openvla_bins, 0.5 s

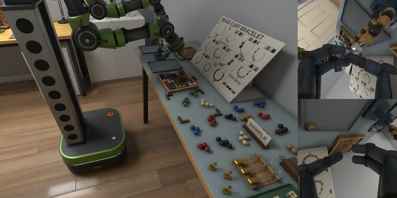R 164 -273 1002, 18 4 98, -74 -65 16, 15, tips 0 -16 129, 12 15 131, -12 15 130. L 83 -371 1029, -2 97 -25, 71 19 68, 0, tips 0 7 127, 12 -11 131, -12 -1 127. Base. Camera 1308, 0 -77 -63

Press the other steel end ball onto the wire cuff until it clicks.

128 128 128 128 128 128 29 128 128 128 128 128 128 128 128 128 128 130 128 125 129 129 1 128 129 129 128 128 128 128 128 128 128 128 128
